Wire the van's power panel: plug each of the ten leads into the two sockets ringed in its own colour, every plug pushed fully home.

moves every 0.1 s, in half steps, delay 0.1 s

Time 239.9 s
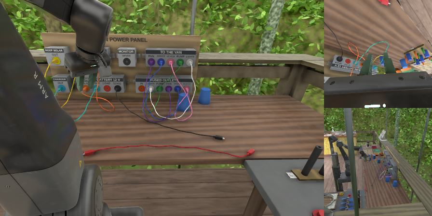C529 R441556377461584537432500427024e466471269

hold
hold
hold
R496510497500490500500
R495524493500478500500
R493538491500468500500
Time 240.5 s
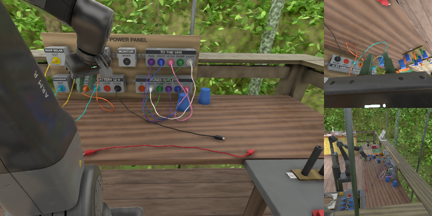C529 R440558376458584534438500422024e465470271

R493548489500464500500
R494556487500462500500
R494560487500462500500
R494562485500462500500
R494562485500460500500
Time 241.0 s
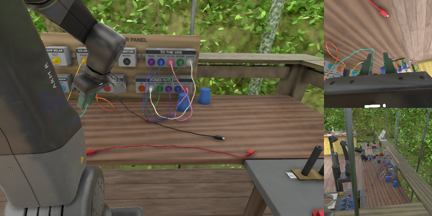C529 R438573373449584517468500405024e462468287

R494562485500460500500
R496562487500462500500
R496562485500462498500
R496562485500462498500
R496562487500462500500
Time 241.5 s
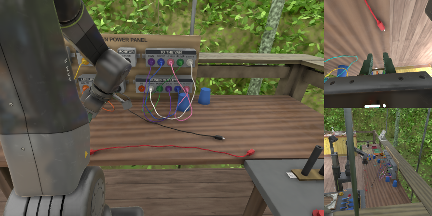C529 R437590369446584498504500400024e460469309

R498560488500462500500
R499556490500462498500
R499550490502462498500
R501538492500468500500
R501526494500474500500
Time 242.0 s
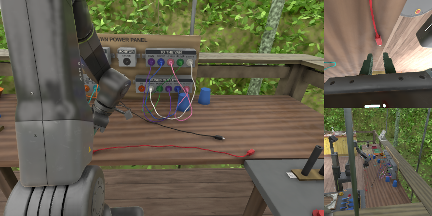C529 R436604366450584481537500407024e457474329

R500514498500484500500
hold
hold
hold
hold
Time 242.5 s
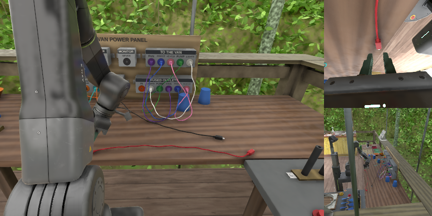C529 R436606366452584477543500410024e457476332

hold
R500498498
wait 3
R500508498
R503518496500498498500
R503530496
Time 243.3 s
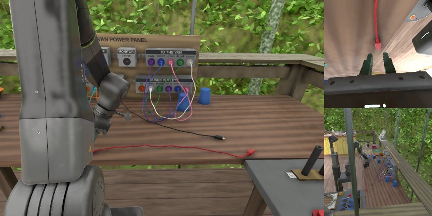C529 R437608366452585477544500410024e457476334

R500534498500498500500
R500528498500498500500
R502516498
R500508498
R500508500
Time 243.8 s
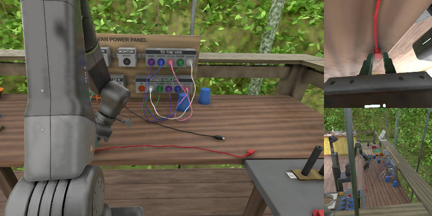C529 R437614366453585476545500411024e456479340

hold
hold
hold
R500498498500500500476
hold
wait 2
